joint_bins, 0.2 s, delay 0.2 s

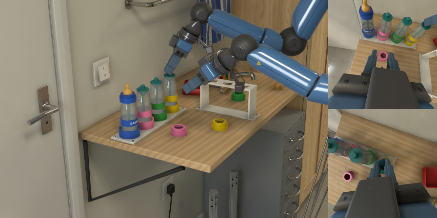R joints -10 19 97 0 -85 0, 636 -114 159, 49 9 -87, 18 -98 0, 15. L joints -11 -8 124 8 -66 -9, 524 105 179, 72 -26 -64, -34 -94 0, 29. Torso joints 800. Base. Camera 260 1647 731, 20 -91 -37, -98 -21 -2

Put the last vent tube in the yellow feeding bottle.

128 128 128 128 128 128 83 128 128 128 128 128 128 79 128 128 128 128
